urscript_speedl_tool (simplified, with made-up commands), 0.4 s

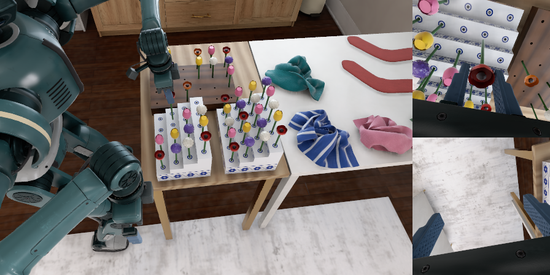R -129 627 223, 0 100 0, -12 0 99, 110. L -90 705 631, 14 99 2, -13 0 99, 32. Base. Camera 945, 3 83 56, 100 -3 0

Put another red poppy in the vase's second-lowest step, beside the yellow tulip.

right: speedl(in_tool([0.000, 0.000, 0.000, 0.00, 0.00, 0.00]), a=5)
right: rq_move(0)
left: speedl(in_tool([0.003, -0.102, 0.032, 0.00, 0.00, 0.00]), a=5)
left: rq_move(204)
set_base([0.000, 0.000, 0.000])
